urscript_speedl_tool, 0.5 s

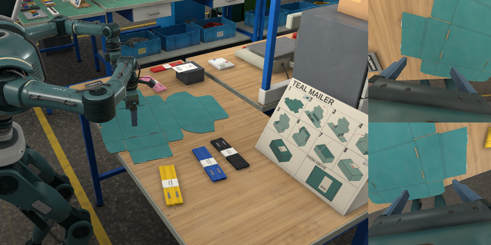R -213 717 1207, -3 100 5, 32 6 -95, 110. L -316 709 1542, 3 100 -7, 32 -8 -95, 110. Base. Camera 849, -1 53 85, 100 1 0

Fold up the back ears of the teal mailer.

speedl(in_tool([0.000, 0.000, 0.000, 0.00, 0.00, 0.00]), a=5) # right
rq_move(0) # right
speedl(in_tool([0.000, 0.000, 0.000, 0.00, 0.00, 0.00]), a=5) # left
rq_move(0) # left
set_base([0.107, -0.029, -0.009])
